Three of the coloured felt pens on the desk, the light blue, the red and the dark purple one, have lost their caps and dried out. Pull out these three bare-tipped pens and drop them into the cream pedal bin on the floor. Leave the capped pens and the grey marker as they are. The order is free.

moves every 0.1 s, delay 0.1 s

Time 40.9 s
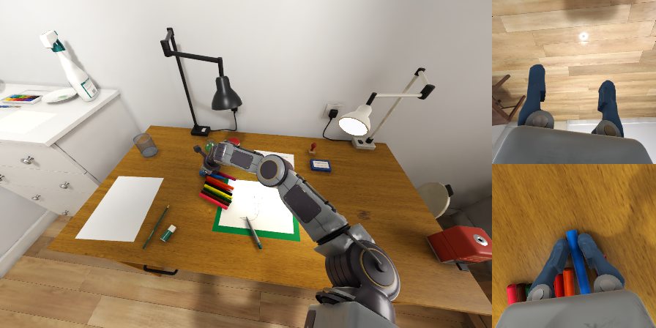C548 R450653370449584518532499595012e521588320 L437601215500600506590503456072e461539159 E440549

hold
R501496500
R502489499
R508481497
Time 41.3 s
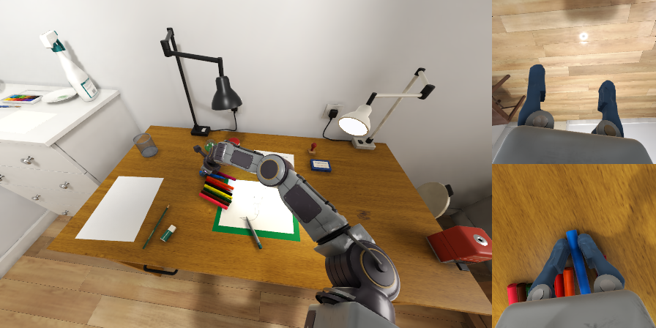C548 R450652370449584518532499595011e521588320 L437601215500600506590503456072e461539159 E440549

R516473493500501500500
R528471487499503500500
R539473480499506499500
R547480476499508499500
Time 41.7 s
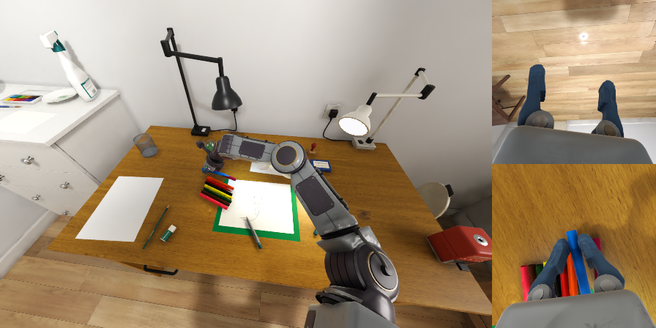C548 R455644368449584519534499594011e530579323 L437601215500600506590503456072e461539159 E440549

R552486473499509498500
R553491473498509498500
R553495473498509498500
R548499476498508499500
